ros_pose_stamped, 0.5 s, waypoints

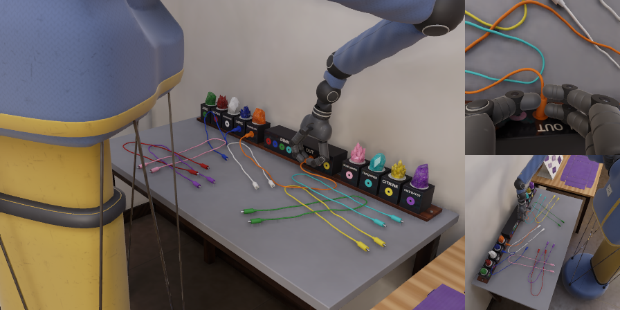R 652 -401 41, 5 20 -98, 42 89 21, 2, tips 0 -14 158, 15 9 160, -15 13 161. Base. Camera -837 -650 723, 86 30 -41, 34 -94 2
pose: {position: {x: 0.6523, y: -0.4010, z: 0.0408}, orientation: {x: 0.215, y: 0.971, z: 0.106, w: 0.002}}
gripper: {position: 0.0023}
thumb: {thumb_x: 0.0000, thumb_y: -0.0137, thumb_z: 0.1581}
index: {index_x: 0.0152, index_y: 0.0091, index_z: 0.1603}
middle: {middle_x: -0.0152, middle_y: 0.0132, middle_z: 0.1608}
base: {forward: 0.0000, left: 0.0000, turn_left: 0.000}

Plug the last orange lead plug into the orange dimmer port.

pose: {position: {x: 0.6553, y: -0.4025, z: 0.0418}, orientation: {x: 0.217, y: 0.970, z: 0.106, w: 0.003}}
gripper: {position: 0.0000}
thumb: {thumb_x: 0.0000, thumb_y: 0.0014, thumb_z: 0.1471}
index: {index_x: 0.0152, index_y: -0.0040, index_z: 0.1513}
middle: {middle_x: -0.0152, middle_y: -0.0008, middle_z: 0.1518}
base: {forward: 0.0004, left: 0.0004, turn_left: 0.000}
